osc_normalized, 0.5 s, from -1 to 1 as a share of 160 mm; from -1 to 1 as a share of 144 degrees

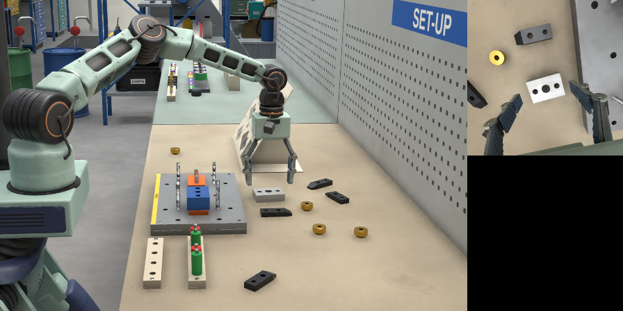R 562 341 59, 0 0 -100, -100 -6 0, 102. Base. Camera 312 -1302 630, 9 95 -29, 100 -9 1

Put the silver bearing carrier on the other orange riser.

[-0.004, 0.003, -0.096, 0.000, 0.000, 0.003, -0.48, 0.000, 0.000, 0.000]
